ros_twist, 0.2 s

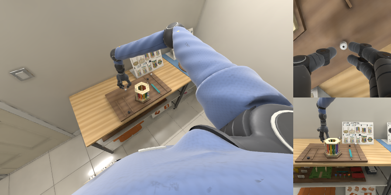R 849 -55 86, 0 -1 -100, 41 91 0, 23, tips 0 -23 176, 15 22 178, -15 22 178. Base. Head -20 55. Camera 127 -29 890, 53 -19 -82, -34 -94 0

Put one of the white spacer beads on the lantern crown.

twist: {linear: {x: -0.002, y: 0.003, z: -0.031}, angular: {x: 0.00, y: 0.00, z: 0.00}}
gripper: {position: 0.023}
thumb: {thumb_x: 0.000, thumb_y: 0.000, thumb_z: 0.000}
index: {index_x: 0.000, index_y: 0.000, index_z: 0.000}
middle: {middle_x: 0.000, middle_y: 0.000, middle_z: 0.000}
cmd_vel: {linear: {x: 0.000, y: 0.000}, angular: {z: 0.00}}
head: {pan: 0.00, tilt: 0.00}
